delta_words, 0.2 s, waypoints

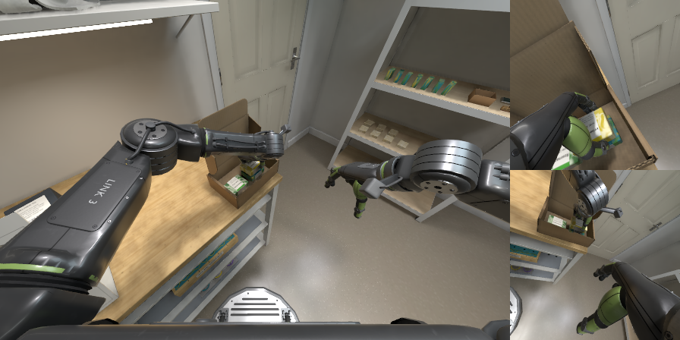R 235 388 250, 3 100 -7, -34 8 94, 91, tips 15 -6 124, 24 100 126, 6 99 125, -10 40 66, -21 40 59. L -3 497 492, 9 98 20, 76 6 -65, 57, tips 16 -11 124, 24 -83 126, 6 -83 125, -10 -43 56, -22 -42 51. Base. Head 0 48. Camera 1423, 0 74 67, 100 0 0

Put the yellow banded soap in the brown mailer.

R right 1 tipaway 0 close 1t500500500i500500500m500500500r500500500l500500500 L down 14 tipaway 0 close 15t501479497i499510499m500512497r500501500l500500500 B500500500
